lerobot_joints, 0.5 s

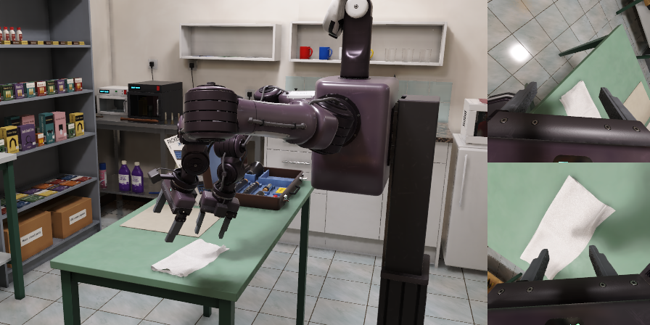R joints 89 15 -111 101 -68 -25 52, 461 -14 92, 33 0 -94, -79 -54 -28, 66. L joints 111 61 -120 126 -58 -22 20, 484 217 195, 47 -5 -88, 67 -63 39, 104. Torso joints 800. Base. Camera -143 1285 650, 35 -91 -23, -93 -36 2
{"right_j1.pos": 88.6, "right_j2.pos": 14.6, "right_j3.pos": -110.7, "right_j4.pos": 101.2, "right_j5.pos": -68.0, "right_j6.pos": -24.9, "right_j7.pos": 52.4, "right_grip.pos": 60, "left_j1.pos": 111.0, "left_j2.pos": 60.7, "left_j3.pos": -120.3, "left_j4.pos": 125.7, "left_j5.pos": -58.3, "left_j6.pos": -21.8, "left_j7.pos": 19.5, "left_grip.pos": 94, "t1.pos": 799.7, "forward.pos": 0.0, "left.pos": 0.0, "turn_left.pos": 0.0}

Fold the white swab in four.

{"right_j1.pos": 90.6, "right_j2.pos": 5.6, "right_j3.pos": -110.3, "right_j4.pos": 86.0, "right_j5.pos": -67.9, "right_j6.pos": -9.2, "right_j7.pos": 27.6, "right_grip.pos": 60, "left_j1.pos": 119.5, "left_j2.pos": 65.2, "left_j3.pos": -118.2, "left_j4.pos": 122.9, "left_j5.pos": -65.4, "left_j6.pos": -14.3, "left_j7.pos": -4.8, "left_grip.pos": 94, "t1.pos": 800.5, "forward.pos": 0.1, "left.pos": 0.2, "turn_left.pos": 0.0}
